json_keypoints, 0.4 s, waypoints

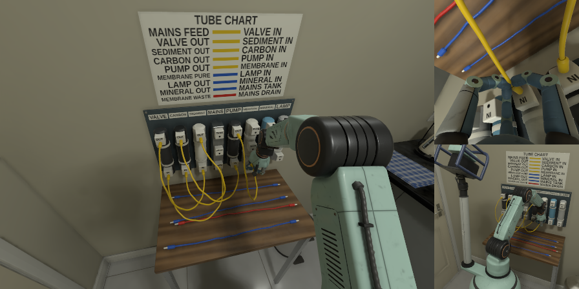R 618 -71 961, 31 2 -95, 84 47 28, 0, tips 0 0 131, 12 10 132, -8 5 131. Base. Head -8 36. Camera 59 198 1547, 80 -11 -59, -14 -99 0
{"arm": {"points": [580.8, -72.7, 1075.3, 609.4, -75.5, 958.4, 626.3, -66.1, 964.0], "thumb": [0.0, 0.0, 131.5], "index": [11.9, 9.6, 132.2], "middle": [-7.5, 4.6, 131.5]}, "base": [0.0, 0.0, 0.000], "head": [-0.142, 0.628]}

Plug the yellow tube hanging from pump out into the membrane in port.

{"arm": {"points": [576.9, -72.0, 1075.4, 605.3, -74.8, 958.4, 622.1, -65.6, 964.0], "thumb": [0.0, -13.1, 131.0], "index": [10.0, 5.5, 128.3], "middle": [-9.5, 5.5, 128.5]}, "base": [0.6, 0.0, 0.000], "head": [-0.140, 0.629]}
